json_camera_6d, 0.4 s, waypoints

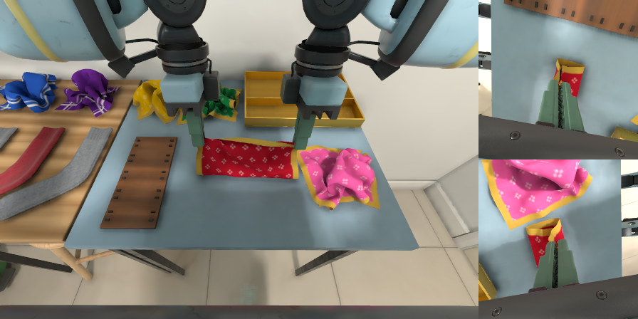R 110 -33 362, 0 77 64, 0 64 -77, 3. L -75 -39 367, 1 76 65, 0 -65 76, 3. Base. Head 0 54. Camera 370, 0 -58 -81
{"right": {"position": [0.110, -0.033, 0.362], "rotation": [1.000, 0.005, 0.001, -0.002, 0.641, -0.768], "gripper": 0.003}, "left": {"position": [-0.075, -0.039, 0.367], "rotation": [-1.000, 0.006, 0.011, 0.005, -0.649, 0.761], "gripper": 0.003}, "base": [0.000, 0.000, 0.000], "head": [0.002, 0.950]}

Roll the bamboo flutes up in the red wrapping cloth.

{"right": {"position": [0.110, -0.048, 0.388], "rotation": [1.000, 0.005, 0.003, 0.000, 0.557, -0.831], "gripper": 0.005}, "left": {"position": [-0.074, -0.052, 0.391], "rotation": [-1.000, 0.005, 0.011, 0.007, -0.566, 0.825], "gripper": 0.006}, "base": [0.000, 0.000, 0.000], "head": [0.001, 0.950]}
